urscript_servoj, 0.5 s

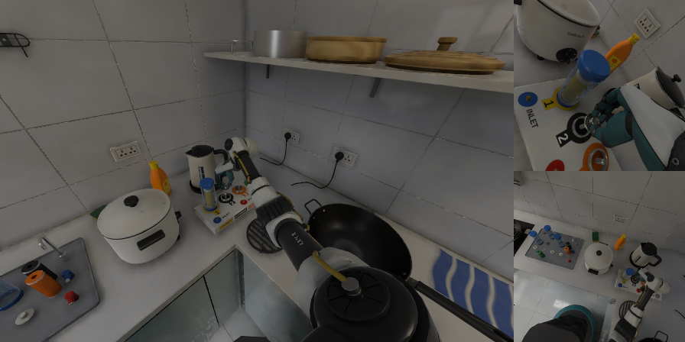R joints 52 29 58 48 -86 -47, 611 -421 931, 0 0 -100, 82 58 0, 9, tips 15 33 124, 24 60 125, 6 56 125, -11 42 56, -22 42 51. Torso joints 347. Base. Head -45 34. Camera 73 -68 1465, 56 -59 -58, -71 -71 2
servoj([0.9073, 0.5127, 1.0176, 0.8306, -1.5037, -0.8181])
rq_move(230)
set_thumb([0.015, 0.033, 0.124])
set_index([0.024, 0.060, 0.125])
set_middle([0.006, 0.056, 0.125])
set_ring([-0.011, 0.042, 0.056])
set_little([-0.022, 0.042, 0.051])
set_torso([0.347])
set_base([0.000, 0.000, 0.0000])
set_head([-0.7867, 0.5913])

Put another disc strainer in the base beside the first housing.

servoj([0.9029, 0.4926, 0.9474, 0.8130, -1.4388, -0.8525])
rq_move(255)
set_thumb([0.015, 0.047, 0.119])
set_index([0.022, 0.054, 0.123])
set_middle([0.006, 0.048, 0.121])
set_ring([-0.011, 0.043, 0.056])
set_base([0.000, 0.000, -0.0003])
set_head([-0.7855, 0.5916])
